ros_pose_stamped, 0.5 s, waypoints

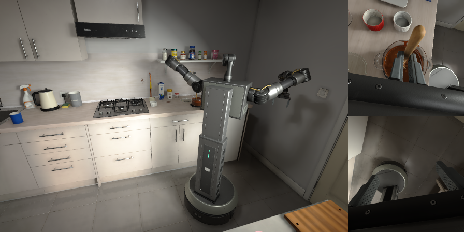R 563 -385 1078, 0 0 -100, 0 -100 0, 110. L 458 488 1156, 53 -42 -74, -62 -78 0, 11. Base. Camera -1308 -429 1618, 75 53 -40, 58 -81 1
right_pose: {position: {x: 0.5633, y: -0.3846, z: 1.0783}, orientation: {x: 1.000, y: 0.000, z: 0.000, w: 0.001}}
right_gripper: {position: 0.1100}
left_pose: {position: {x: 0.4579, y: 0.4879, z: 1.1555}, orientation: {x: 0.880, y: -0.309, z: 0.340, w: 0.118}}
left_gripper: {position: 0.0109}
base: {forward: 0.0000, left: 0.0000, turn_left: 0.000}

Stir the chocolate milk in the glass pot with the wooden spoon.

right_pose: {position: {x: 0.5638, y: -0.3868, z: 1.0774}, orientation: {x: 1.000, y: 0.000, z: 0.000, w: 0.000}}
left_pose: {position: {x: 0.4999, y: 0.4348, z: 1.1557}, orientation: {x: 0.881, y: -0.309, z: 0.337, w: 0.118}}
left_gripper: {position: 0.0000}
base: {forward: 0.0001, left: 0.0000, turn_left: -0.001}
